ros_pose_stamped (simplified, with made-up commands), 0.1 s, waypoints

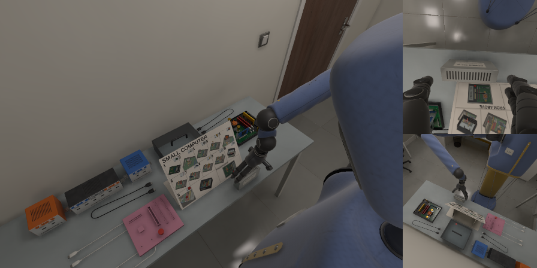R 460 -367 120, 19 -2 -98, 9 100 0, 152, tips 0 -92 177, 15 91 178, -15 91 178. Base. Camera 135 196 1065, 52 -42 -74, -65 -76 -3
pose: {position: {x: 0.4596, y: -0.3675, z: 0.1205}, orientation: {x: 0.043, y: 0.994, z: -0.004, w: 0.096}}
gripper: {position: 0.1523}
thumb: {thumb_x: 0.0000, thumb_y: -0.0922, thumb_z: 0.1768}
index: {index_x: 0.0152, index_y: 0.0908, index_z: 0.1779}
middle: {middle_x: -0.0152, middle_y: 0.0908, middle_z: 0.1777}
base: {forward: 0.0000, left: 0.0000, turn_left: 0.000}

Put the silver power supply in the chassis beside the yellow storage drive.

pose: {position: {x: 0.4605, y: -0.3676, z: 0.1131}, orientation: {x: 0.043, y: 0.994, z: -0.004, w: 0.096}}
thumb: {thumb_x: 0.0000, thumb_y: -0.0916, thumb_z: 0.1768}
index: {index_x: 0.0152, index_y: 0.0907, index_z: 0.1779}
base: {forward: 0.0000, left: 0.0000, turn_left: -0.001}
